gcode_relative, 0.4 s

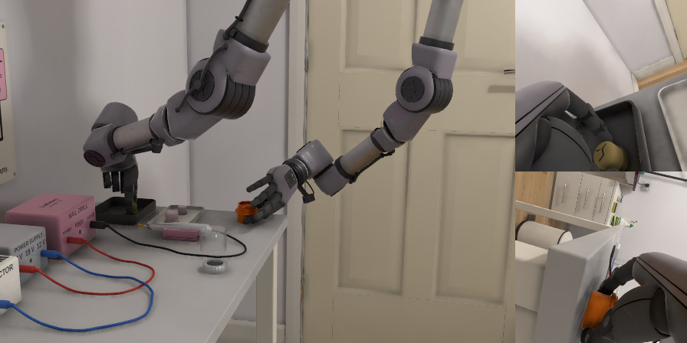R 352 72 17, 55 73 -41, -79 62 4, 68, tips 20 37 125, 24 86 126, 5 153 102, -20 145 97, -43 116 92. L 549 232 26, 0 0 -100, -79 62 0, 15, tips 16 -25 124, 22 -66 126, 5 -45 63, -12 -43 56, -28 -40 51. Base. Camera -679 1114 455, 67 -70 -23, -72 -69 0

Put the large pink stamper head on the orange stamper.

T1 G91 G1 X0.0 Y0.0 Z0.0 A0.0 B0.0 C0.0 S53.3
T2 G91 G1 X-17.3 Y-3.8 Z42.6 A0.1 B-0.2 C-1.9 S33.2
T2 M100 (thumb) 0.0 12.5 1.0
T2 M100 (index) 1.5 -13.9 0.1
T2 M100 (middle) 0.0 2.1 7.0
T2 M100 (ring) -0.1 3.4 7.8
T2 M100 (little) -0.2 1.1 4.1
